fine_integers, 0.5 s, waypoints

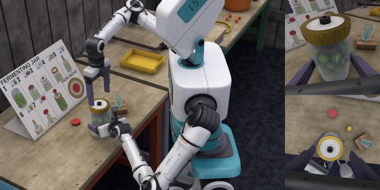R 444 -159 1002, 1 0 -100, -55 -84 0, 105. L 448 -152 856, 43 -78 -45, -88 -48 0, 97. Base. Camera 277 1399 2129, -1 -81 -59, -100 3 -1
44370,-15917,100162,-30110,8951,-80,10527,44751,-15230,85556,19800,-11693,12148,9742,0,0,0

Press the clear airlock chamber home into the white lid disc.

39806,-25084,99744,-30117,8961,-43,10527,44757,-15238,85575,19829,-11746,12096,8800,-11,0,0
